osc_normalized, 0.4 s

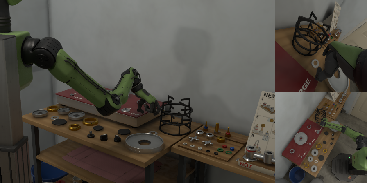R 455 -525 894, -1 1 -100, -23 -97 -1, 33, tips 16 14 109, 16 80 110, 6 43 74, -10 40 66. Base. Camera -1250 -767 1559, 94 17 -30, 18 -98 2

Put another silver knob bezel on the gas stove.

[-0.091, -0.138, -0.269, -0.005, -0.006, -0.126, 0.32, 0.000, 0.000, 0.000, 0.000, 0.000, 0.000, 0.000, 0.000, 0.000, 0.000, 0.000, 0.000, 0.000, 0.000, 0.000]
